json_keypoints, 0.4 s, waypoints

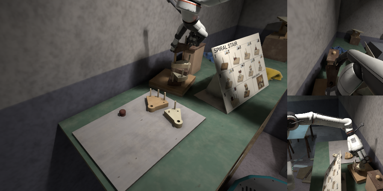R 751 -220 1073, 40 -22 -89, -44 -90 2, 93, tips 21 10 176, 34 124 178, 9 124 178, -15 61 79, -31 60 72. Base. Camera 525 635 1349, 38 -73 -56, -89 -46 -1
{"arm": {"points": [703.1, -194.0, 1179.4, 776.1, -169.6, 1071.5, 726.5, -270.8, 1073.9], "thumb": [20.9, 9.8, 176.5], "index": [33.7, 123.5, 178.1], "middle": [9.4, 124.2, 177.9], "ring": [-14.7, 60.9, 79.2], "little": [-31.4, 59.7, 72.0]}, "base": [0.0, 0.0, 0.000]}

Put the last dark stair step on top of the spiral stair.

{"arm": {"points": [703.2, -193.8, 1138.7, 772.8, -176.5, 1030.9, 729.9, -263.8, 1033.1], "thumb": [22.9, 38.8, 174.5], "index": [32.9, 109.7, 178.2], "middle": [9.4, 109.2, 175.9], "ring": [-15.1, 61.4, 78.9], "little": [-30.2, 58.8, 72.1]}, "base": [0.0, 0.2, 0.000]}
